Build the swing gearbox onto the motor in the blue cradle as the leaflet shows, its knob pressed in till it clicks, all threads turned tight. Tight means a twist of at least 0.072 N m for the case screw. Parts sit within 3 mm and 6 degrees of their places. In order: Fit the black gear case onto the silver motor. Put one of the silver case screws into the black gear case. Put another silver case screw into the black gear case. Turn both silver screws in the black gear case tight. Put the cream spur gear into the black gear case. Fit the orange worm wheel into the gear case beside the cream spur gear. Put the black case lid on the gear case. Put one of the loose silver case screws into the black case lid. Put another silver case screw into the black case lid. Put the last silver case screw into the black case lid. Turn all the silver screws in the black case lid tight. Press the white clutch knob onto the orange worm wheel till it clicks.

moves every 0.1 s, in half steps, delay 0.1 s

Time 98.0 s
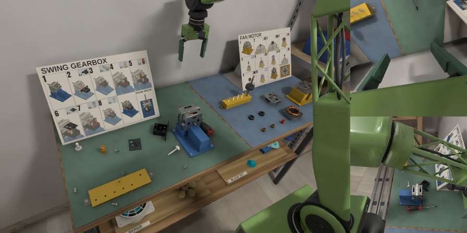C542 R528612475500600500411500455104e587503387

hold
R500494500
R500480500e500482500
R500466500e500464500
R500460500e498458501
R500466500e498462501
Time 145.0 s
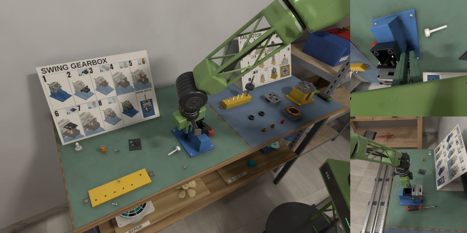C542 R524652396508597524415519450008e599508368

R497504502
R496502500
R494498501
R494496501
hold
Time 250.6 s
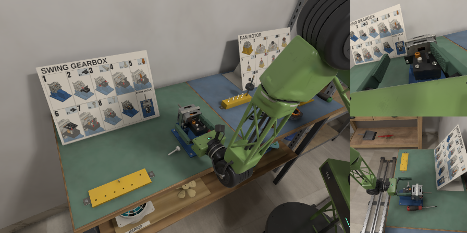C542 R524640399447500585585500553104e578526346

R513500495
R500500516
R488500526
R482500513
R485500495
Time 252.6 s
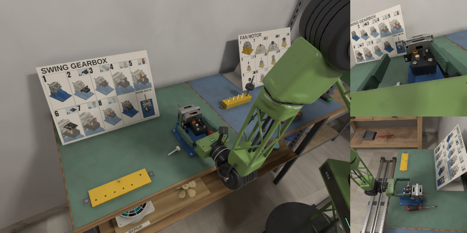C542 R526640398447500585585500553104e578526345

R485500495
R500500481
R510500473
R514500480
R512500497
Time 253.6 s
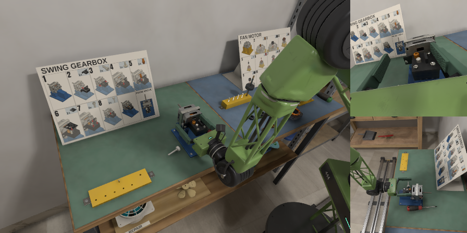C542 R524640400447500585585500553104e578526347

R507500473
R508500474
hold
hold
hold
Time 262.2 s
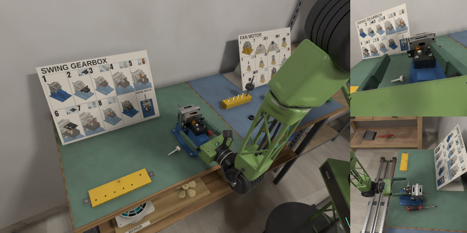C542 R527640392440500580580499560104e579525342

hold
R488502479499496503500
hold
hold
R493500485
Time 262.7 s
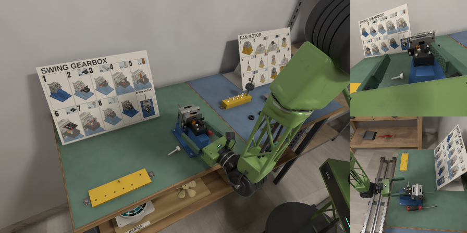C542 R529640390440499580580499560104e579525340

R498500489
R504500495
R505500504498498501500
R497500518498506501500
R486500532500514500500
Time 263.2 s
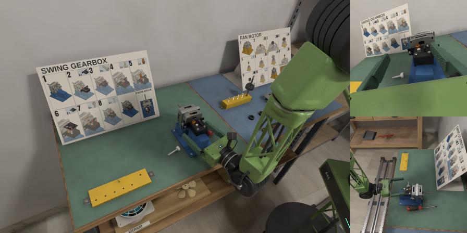C542 R530640389438500579579500562104e579525340

R482500536500516500500
R482500532500516500500
R481500516500510500500
R484502496
R499500479
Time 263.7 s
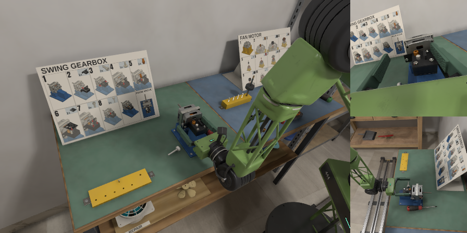C542 R525640397449500586586500551104e578526344

R508500467
R516500460
R516500465498500501500
R517500478
R514500496
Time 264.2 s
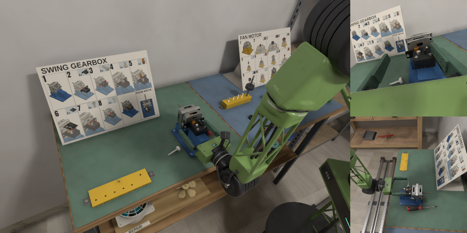C542 R528640392449500586586500551104e578526339

R496500528
R478500548500500500500
R481500527500492500500
R495500491500486500500
R500500481500490500500
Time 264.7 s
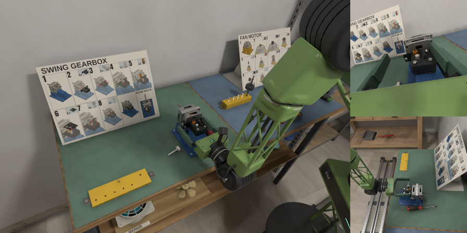C542 R526640397447500585585500553104e578526344

R496502489
R496500489
R496500481
R495502473500496500500
R497502467500492500500
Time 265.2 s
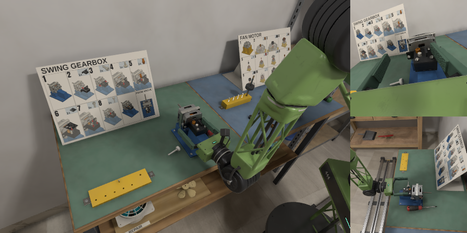C542 R526640394444500583583500556104e578525343

R497502464498490501500
R500500465498490501500
hold
R494500474
hold
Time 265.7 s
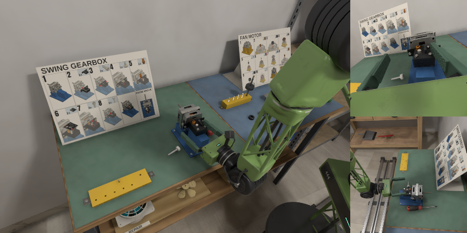C542 R528640391439500579579499561104e579525341

hold
R494500483
R500500488
R504500495
R507496500498500501500
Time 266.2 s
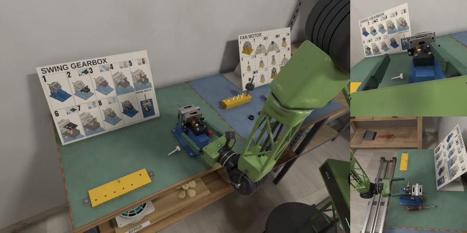C542 R529640390439500579579499561104e579525341

R510478505497512499500
R513462511493528497460
R515470514488544496460
R520488518483554494460
R524496516480558493460
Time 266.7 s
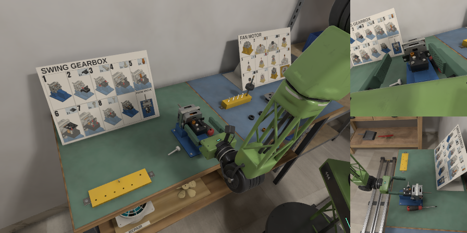C542 R532634393460507591592500540089e586518339

R527498514474560495460
R523504512468560498460
R525506511463560504463
R525510506457560507500
R524512504452560513500
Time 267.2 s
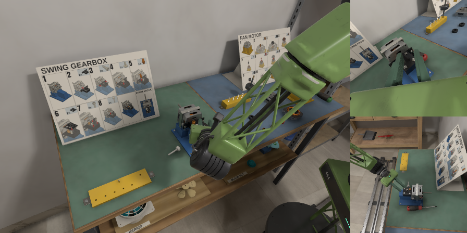C542 R539635397514536592599502484018e590514341

R519514500447562520500
R518512499445560528500
R512514497443558537500
R508514498445556545500
R502514499449552551500
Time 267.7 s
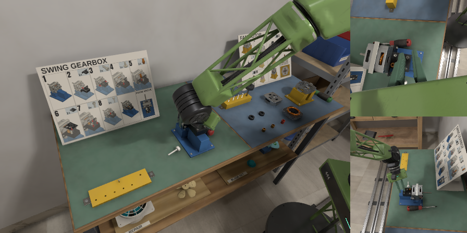C542 R543638396538581545574502433017e599507358

R497514499452550557500
R494520501458546558500
R492522502468540552496
R497514502482524532500
R501506502
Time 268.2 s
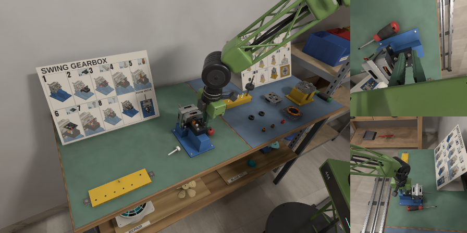C542 R541643396502600501539500408013e617497373

R502512499
R504518500
R503518501
R502514499500500500487
R500508500
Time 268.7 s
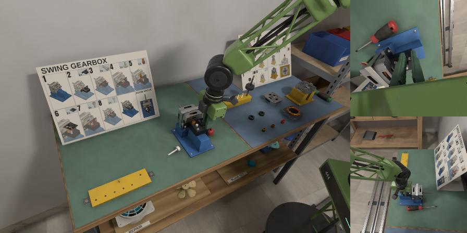C542 R541646396500600500538500408013e617497375

hold
hold
hold
hold
R500500500500508500500
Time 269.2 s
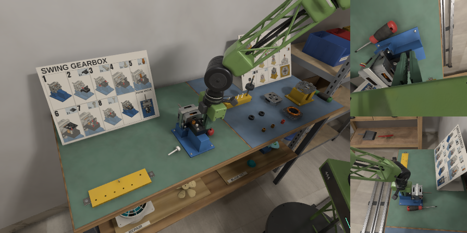C542 R541647396500600500538500408008e616498375

R501500497500538500500
R500500496500566500500
R500500496500576500500
R500500496500578500500
R500500496500578500500
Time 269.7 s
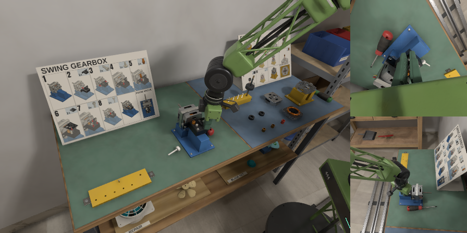C542 R542647395500600500491500400008e616498375

R498500497500578500500
R498500497500580500500
R498500497500580500500
R496500498500578500500
R496500498500570500500
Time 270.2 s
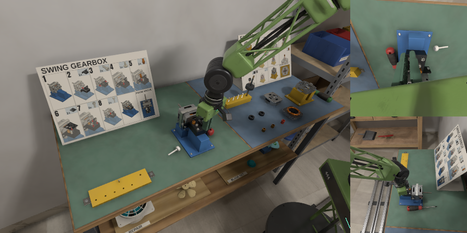C542 R541647394500600500425500434008e616498374

R497500499500542500500
R500500500500514500500
hold
hold
R501500502500500500510
R501500502500500500506
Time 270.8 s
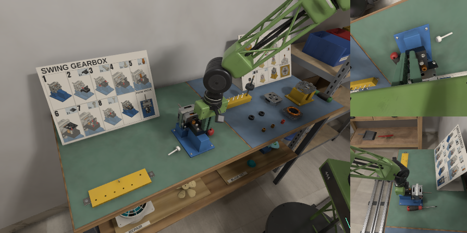C542 R540647394500600500411500455008e615498374

hold
hold
R499496498
R499478498500492500500
R493460497500478500500
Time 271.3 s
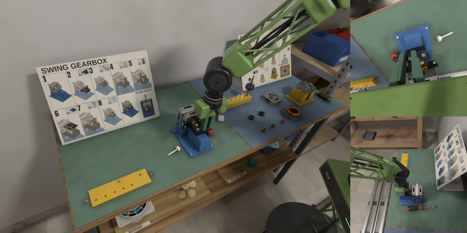C542 R541646394500600500411500455014e616498374

R482464490500456500500
R472484484500440500500
R473510486500442500500
R482524490500454500500
R490526495500476500500
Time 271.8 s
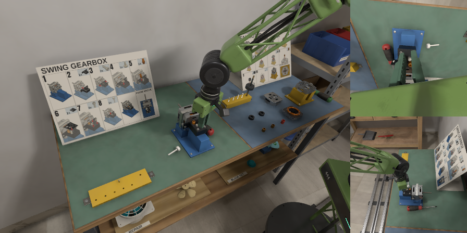C542 R536641391500600500436500423014e616497372

R497522499
R501518502
R500514500500500500486
hold
hold
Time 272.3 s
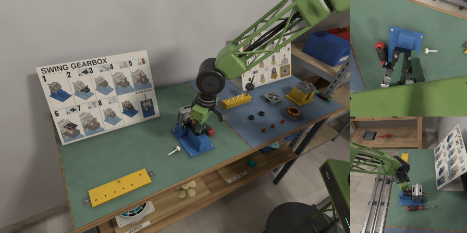C542 R534647391500600500445500417013e612500372

hold
hold
hold
R500502500500508500500
R500502500500536500500
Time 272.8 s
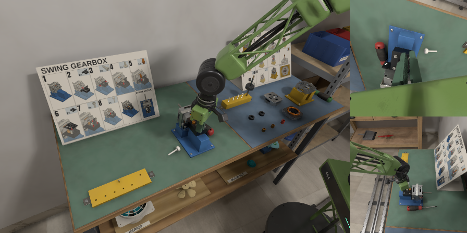C542 R534647391500600500445500417007e612500372

R499502498500564500500
R496502498500578500500
R496502498500580500500
R497502499500580500500
R496502500500580500500
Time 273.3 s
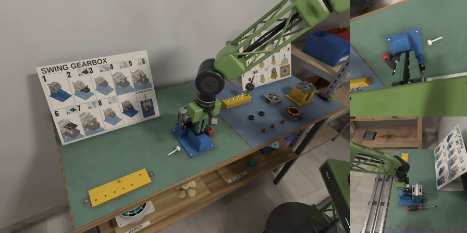C542 R534647390500600500409500458007e612500372

R496502500500582500500
R496502500500582500500
R497502502500582500500
R497502502500572500500
R499502503500542500500
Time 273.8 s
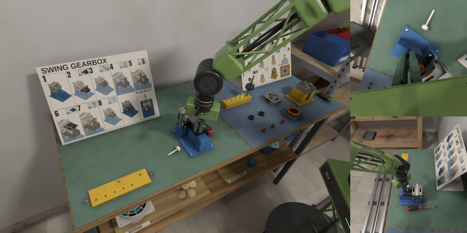C542 R532647390500600500405500532007e611500372

hold
hold
R500502500500502500510
R500502500500502500506
hold
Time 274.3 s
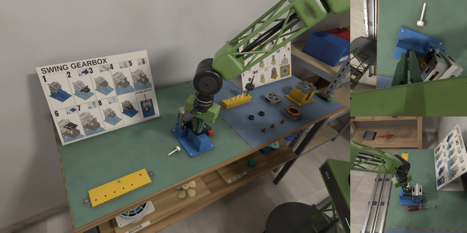C542 R532647390500600500413500549008e611500372

hold
hold
R496486500500488500500
R489462497498472501517
R479462492496452500500
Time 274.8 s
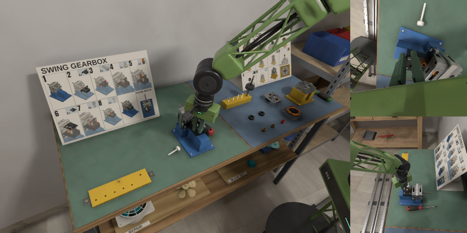C542 R532646390500600500411500546014e611500372

R469482488496436500500
R465502488496428500500
R472506489494426501500
R476510491493424500500
R477516493493424497500
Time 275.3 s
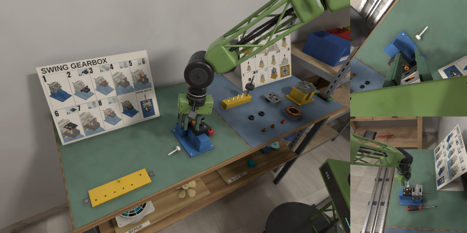C542 R525641387501600496401500489030e609502371

R481520492493422497500
R484522493493420497500
R488524496495416496500
R488526496497414495500
R489528497497414495500
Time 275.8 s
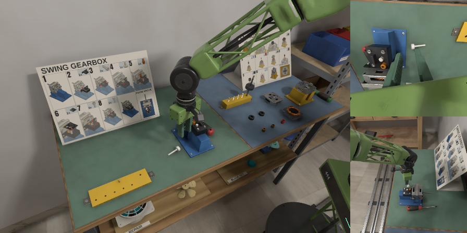C542 R520646385509599493436500423030e600508372

R490530499499414494500
R491530501499414494500
R491534501500416493500
R491536501500416493500
R488540500501422495500
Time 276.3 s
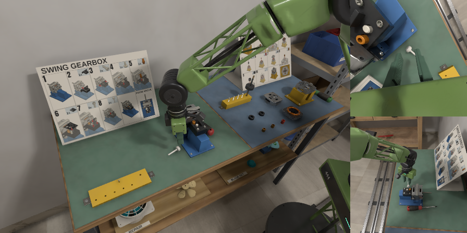C542 R517655385517599503513500401030e591515369

R488538503502434496500
R494524501502460496500
R497510499502486499500
hold
hold
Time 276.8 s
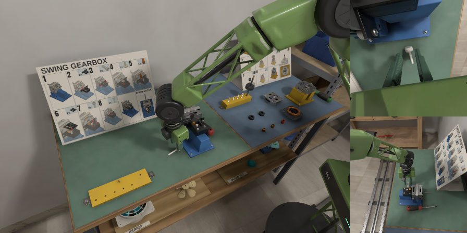C542 R515663385517598512558500419030e585519367

hold
hold
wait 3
R510516505
R518532510
R512532509
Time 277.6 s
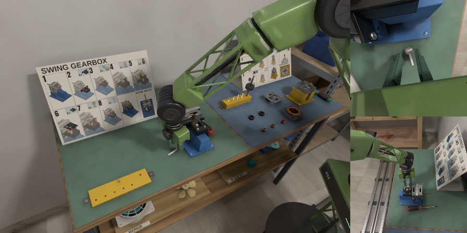C542 R516665386517598512558500418030e585520367

R504524502
R500518500
R500516500
hold
hold
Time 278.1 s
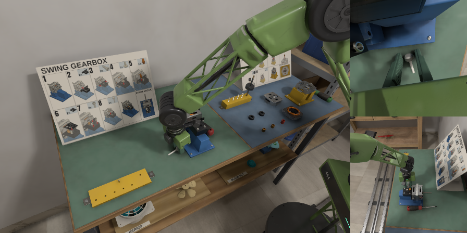C542 R517671387517598512558500418030e583522368

R498500501500500500470
hold
hold
hold
hold
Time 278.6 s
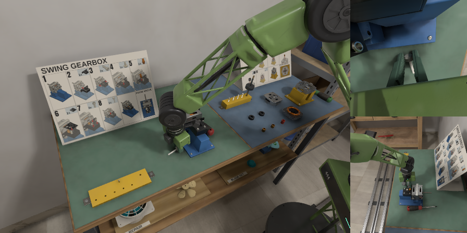C542 R517671387517598512558500418019e582523368

hold
R502496499
R500476500
R500458500
R500468500
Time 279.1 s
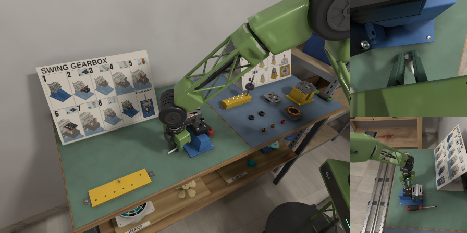C542 R517667387517598512558500418019e583521368

hold
R500500500
hold
hold
hold
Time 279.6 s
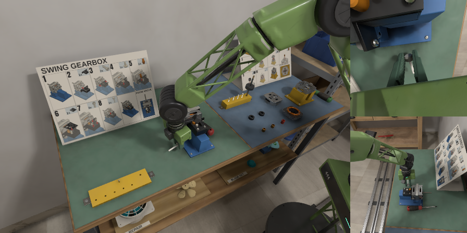C542 R517664387517598512558500418019e586519368

R510472508516484484500
R520440518535468465500
R522428524549460457500
R520432530558456456500
R515432528564452459500
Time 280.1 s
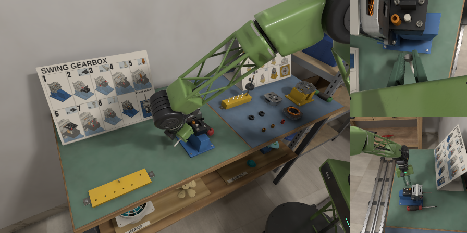C542 R521653391533584543576503435019e584520360

R511432526566448465500
R506436526562446475500
R504440523559446481500
R502444520556446488500
R502450515548444495500
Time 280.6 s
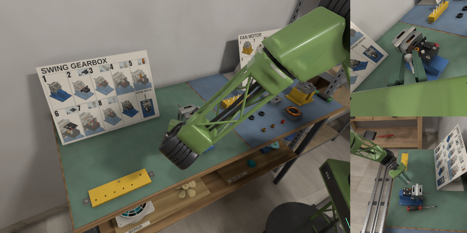C542 R524636398515537592598506482019e584520345

R505452513542444496500
R511458514537446499500
R515468517533446504500
R517474518526450505500
R511496514516464504500
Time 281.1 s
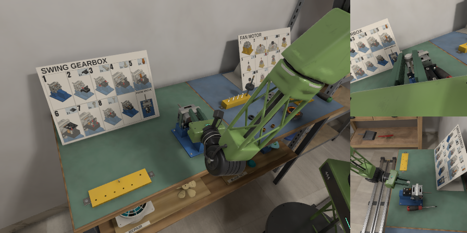C542 R526624403465502594594503535019e589515344

R500516512508480502500
R495516508505492501500
hold
R500500500500500500500
hold
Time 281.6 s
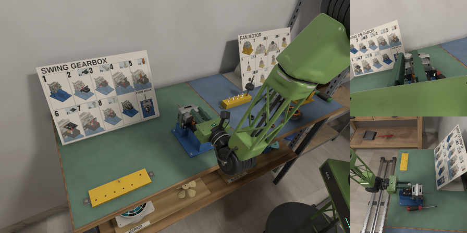C542 R527626405453496588588502548019e587517349

R500500500
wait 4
R500504500
R499508498501500497500
R499514498
R500516500
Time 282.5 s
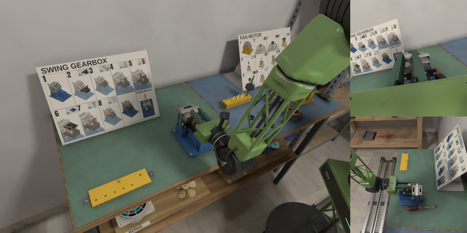C542 R527627404453496588588501548019e586518349

hold
hold
hold
hold
R500508500
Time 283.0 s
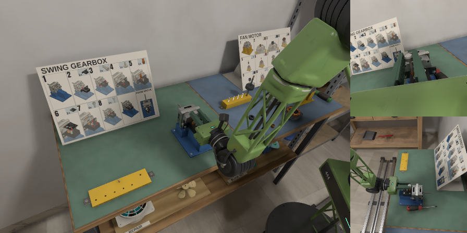C542 R527629405453496588588501548019e584519349

R500514500
R500518500
R502516499
R500520500
R500524500
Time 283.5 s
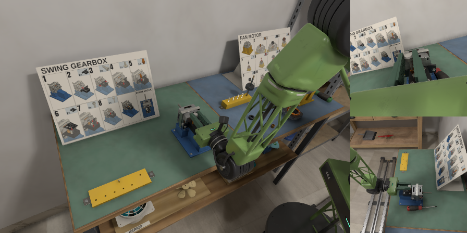C542 R527631405453495588588501547019e582522349

R498524501
hold
R500508500
R500502500
R500500500
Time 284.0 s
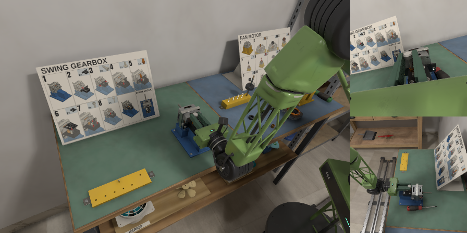C542 R527632405453495588588501547019e581523349

hold
hold
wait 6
R501496497
R501494497
hold
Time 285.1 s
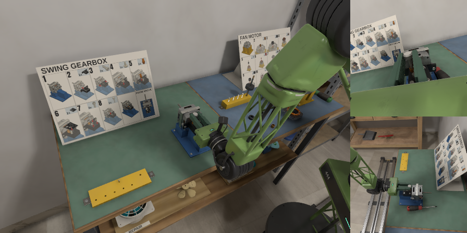C542 R527632405453496588588501548019e582522349

R500498500
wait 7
R502500499
R502504499501500502517
hold
hold
